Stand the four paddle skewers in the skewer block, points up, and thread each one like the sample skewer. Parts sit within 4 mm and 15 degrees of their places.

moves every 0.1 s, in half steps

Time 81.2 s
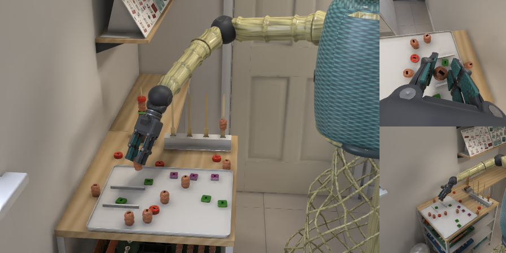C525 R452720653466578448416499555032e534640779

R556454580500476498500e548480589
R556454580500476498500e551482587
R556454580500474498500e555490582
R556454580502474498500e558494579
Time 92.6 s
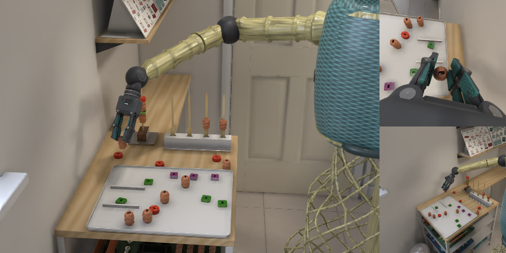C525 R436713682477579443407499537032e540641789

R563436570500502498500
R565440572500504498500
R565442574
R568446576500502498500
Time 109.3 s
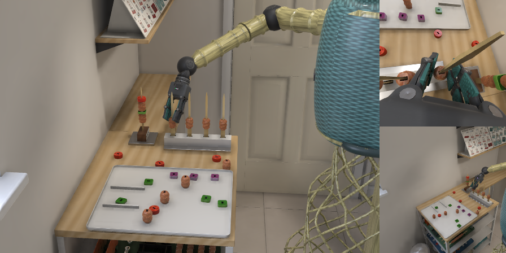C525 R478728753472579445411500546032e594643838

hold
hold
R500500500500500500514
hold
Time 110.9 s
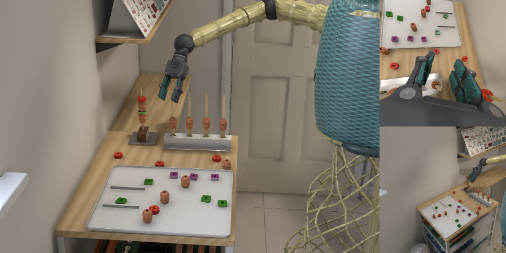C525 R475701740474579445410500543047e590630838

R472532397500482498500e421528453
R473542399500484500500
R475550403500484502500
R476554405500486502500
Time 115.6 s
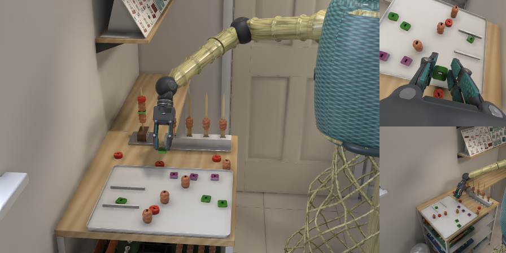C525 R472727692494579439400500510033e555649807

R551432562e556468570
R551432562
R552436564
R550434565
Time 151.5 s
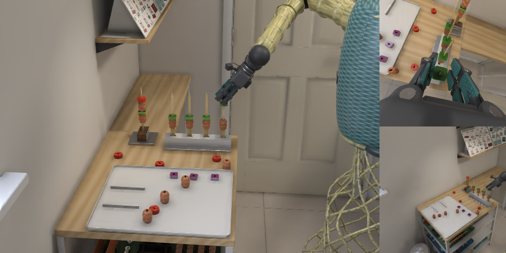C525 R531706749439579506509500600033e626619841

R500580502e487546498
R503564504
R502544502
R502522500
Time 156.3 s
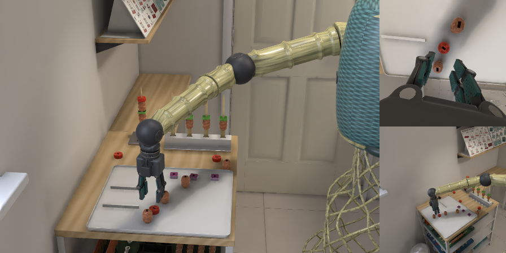C525 R465739617500600503595501468046e544659703

R478520463494516501500
R487510484
R494502499498502502500
hold
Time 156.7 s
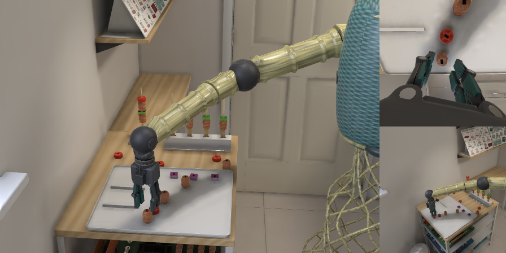C525 R462741612501600500592499461046e546660694

hold
R498522502
R498544502
R498548502
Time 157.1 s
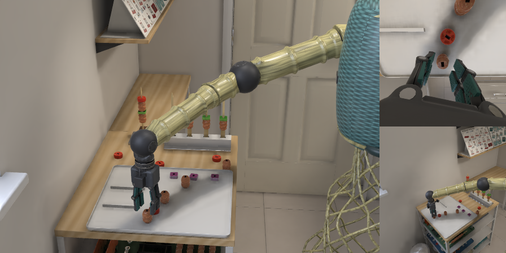C525 R461746612500600500592500461046e547662693

R500536502
R500518502500500502500
hold
hold
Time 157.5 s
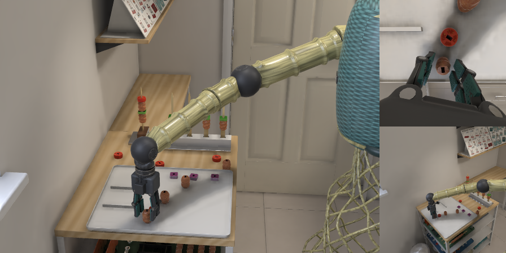C525 R461751613500600500592500462046e548665691

R500500500500500500477
hold
hold
hold
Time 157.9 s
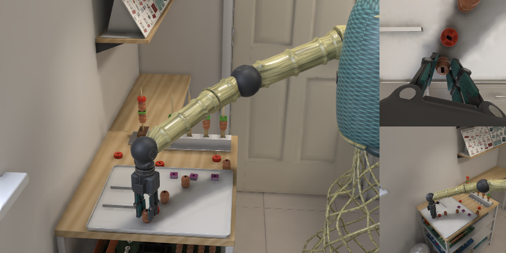C525 R461751613500600500592500462031e548665691

hold
hold
R508474513500498500500
R517450530500494500500
R530438556500484500500e481482615
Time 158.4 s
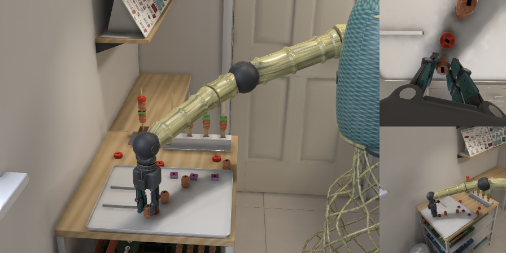C525 R463746615499600500593501463031e546662699

R541440574500474498500
R545442586500470498500
R549446585499470496500
R549448585499470496500
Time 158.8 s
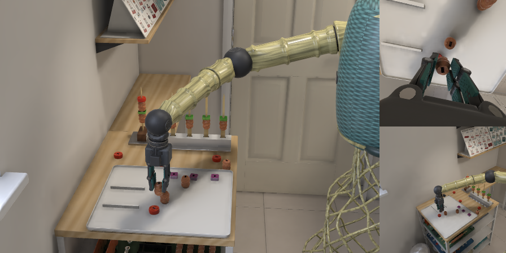C525 R472734632498600500599502483031e543658728

R549448587500470498500
R549450587502470498500
R549450587502470498500
R549450587502472498500
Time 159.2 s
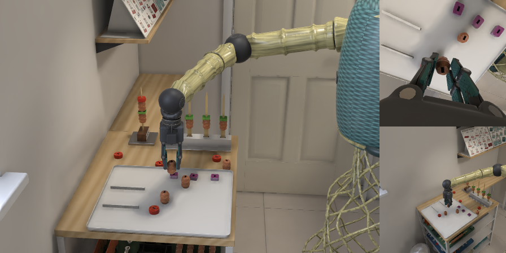C525 R483723651498600500600502505031e546651752

R549450587502472498500e529474599
R551450587501470496500
R550450589500470498500
R550452589500470498500
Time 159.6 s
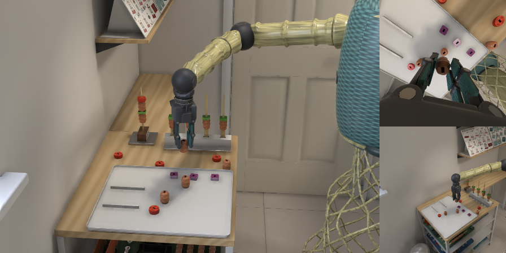C525 R493712670498600500597502526031e553644774

R552454589502470498500e546476590
R549454587502470498500e549474587
R550456589502472498500e553474584
R552458589502472498500
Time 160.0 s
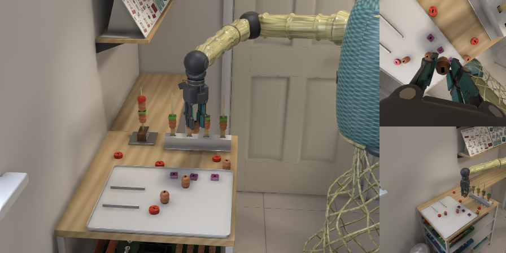C525 R504702689499600500589501546031e564639793

R552458591502470498500
R552460591500470498500
R552462591500470498500e572480577
R552464593502470498500e576480574
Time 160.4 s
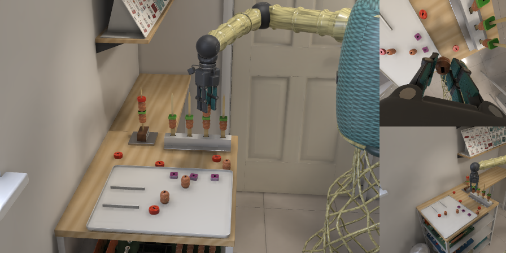C525 R515694708499600499577501564031e578633811

R553468595502470498500e579480570
R553472595500470500500e589484572
R552476593500470500500e590484566
R552482591502470498500e589486560
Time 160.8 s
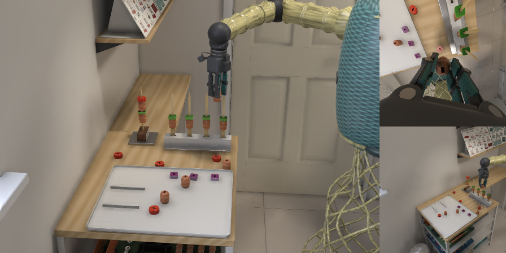C525 R526688728499600499560501580031e596629826

R549486585502472498500e586494550
R538494567502480498500
R526498544502486500500
R514502520
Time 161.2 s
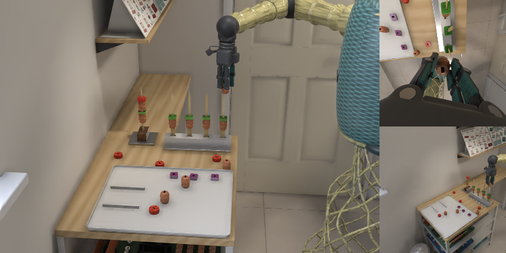C525 R534686743499600500547500588031e611628835

R503498506
hold
hold
R494504515500500498500
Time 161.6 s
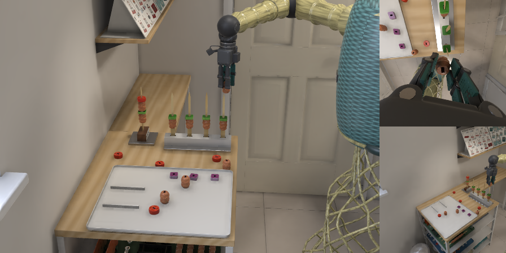C525 R535686744500600500546500589031e612628835

R489508528
R490514522
R495522509
R498530500
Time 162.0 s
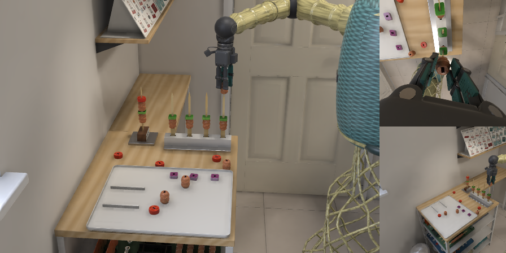C525 R533689749501600500546500589031e614629836

R500536498
R500552500
R501568504e504534499
R499578506e506538501
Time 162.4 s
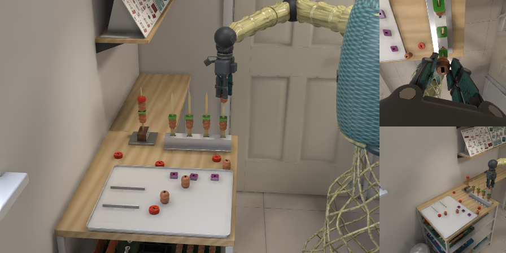C525 R533700749501600500546499589031e614633836

R501584506e506534501
R503570504e504528499
R500546502e504522499
R500522500e502510500
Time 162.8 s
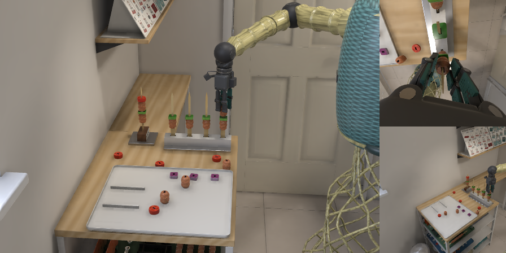C525 R533715750501600500546500589031e614640835

hold
hold
hold
hold
R500500498500498500515
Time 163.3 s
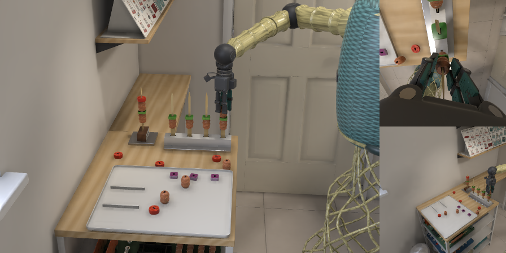C525 R533716750500600500546500589031e615640835

hold
R502500500500500500500
hold
hold
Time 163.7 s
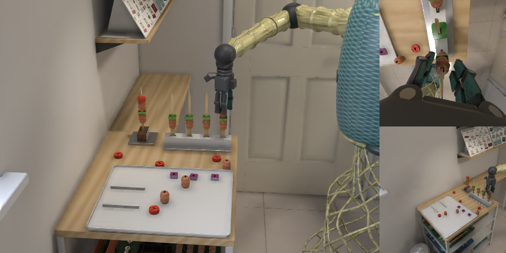C525 R533716750500600500546500589046e615640835

hold
hold
R500468498
R500434498
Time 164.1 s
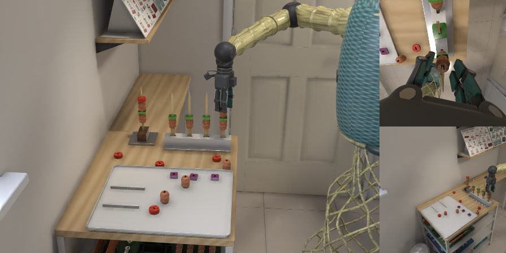C525 R533712750500600500546500589046e615639836

R500406498
R499400492e496464501
R487412470500496500500e474474490
R472440442500494498500e440482472
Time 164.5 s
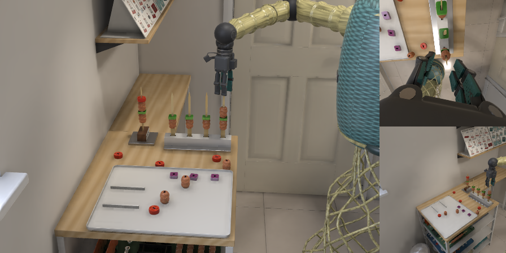C525 R531693746500600500544500590046e613631836

R460478420500490498500e420494459
R454510406500488500500e410506448
R455536404500488500500e411522444
R456544410500488500500e415524439
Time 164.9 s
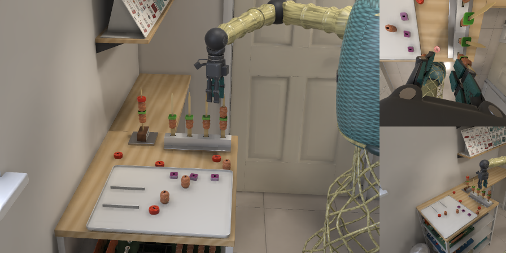C525 R522696727501600500537500593046e595632825

R459554414500488500500e423532438
R459558414500488502500e428534437
R459560414500488502500e432534434
R459562416498488502500e438532435
